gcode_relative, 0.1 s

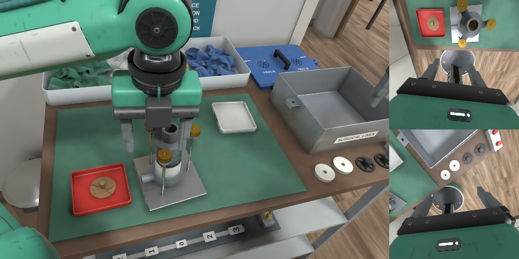R 571 -221 260, 0 0 -100, 0 -100 0, 110. L 362 248 253, 0 -1 -100, 27 -96 1, 70. Base. Camera 77 190 591, 70 1 -72, 13 -98 12

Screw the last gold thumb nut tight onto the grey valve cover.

T2 G91 G1 X-20.0 Y4.3 Z2.9 A0.0 B-0.2 C0.0 S80.1
